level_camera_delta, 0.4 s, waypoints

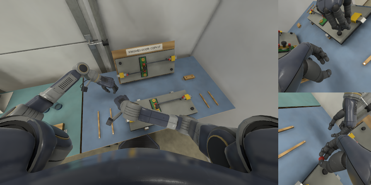R -116 579 221, -4 100 5, -59 -7 80, 6, tips 15 35 125, 24 57 126, 6 55 126, -10 42 58, -22 41 53. L -198 584 343, 0 100 0, -100 0 0, 22, tips 15 -29 125, 24 -65 125, 7 -65 125, -10 -40 66, -21 -39 59. Base. Head 0 60. Camera 692, 0 87 50, 100 0 0

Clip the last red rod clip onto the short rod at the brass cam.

R555498499500461500494t500509497i499496498m500495498r500501499l500500500 L498500499500500500501t500500500i501500500m500500500r500500500l499500500 B500500500 E500499
